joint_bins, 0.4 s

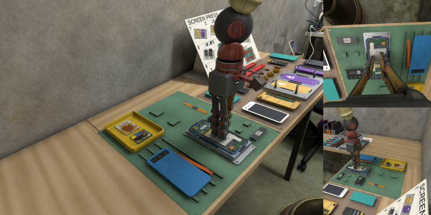R joints -19 29 41 91 6 17 41, 523 179 47, 3 4 -100, 47 88 5, 17. Torso joints 340. Camera 479 691 437, 34 -78 -52, -93 -35 -9

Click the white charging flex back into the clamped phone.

128 128 127 128 128 129 129 33 128
